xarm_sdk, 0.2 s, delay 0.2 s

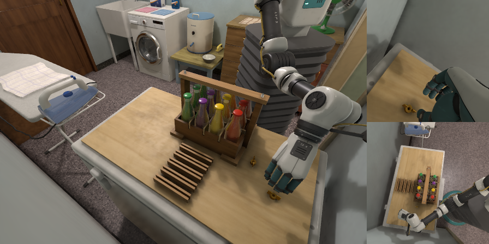R 620 -313 961, -1 0 -100, 69 -72 -1, 28, tips 15 25 124, 21 68 125, 4 69 125, -13 69 122, -28 72 109. Base. Camera 816 -608 1425, -71 8 -70, 13 99 -3
arm.set_servo_cartesian([620.0, -313.2, 961.1, -179.6, 0.4, 43.7])
arm.set_gripper_position(252)
arm.move_thumb(15.2, 25.3, 124.4)
arm.move_index(20.7, 68.5, 125.5)
arm.move_middle(4.3, 69.1, 125.3)
arm.move_ring(-12.5, 69.2, 121.8)
arm.move_little(-27.6, 71.5, 109.1)
base.move(0.0, 0.0, 0.0)

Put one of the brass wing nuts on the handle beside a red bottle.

arm.set_servo_cartesian([619.4, -314.3, 910.3, -180.0, 0.2, 43.3])
arm.set_gripper_position(255)
arm.move_thumb(15.3, 25.0, 124.5)
arm.move_index(20.7, 68.6, 125.5)
arm.move_middle(4.3, 69.0, 125.5)
arm.move_little(-27.5, 71.4, 109.1)
base.move(0.1, 0.1, 0.0)
